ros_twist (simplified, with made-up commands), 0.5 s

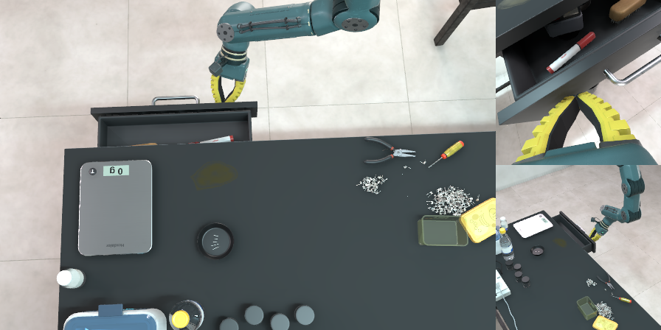R 74 -187 20, 60 -22 -77, -34 -94 1, 0. Base. Camera 555 -144 1339, -23 1 -97, 4 100 0

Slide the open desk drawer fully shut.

twist: {linear: {x: 0.162, y: -0.001, z: -0.002}, angular: {x: -0.02, y: -0.06, z: 0.00}}
gripper: {position: 0.000}
cmd_vel: {linear: {x: 0.000, y: 0.000}, angular: {z: 0.000}}
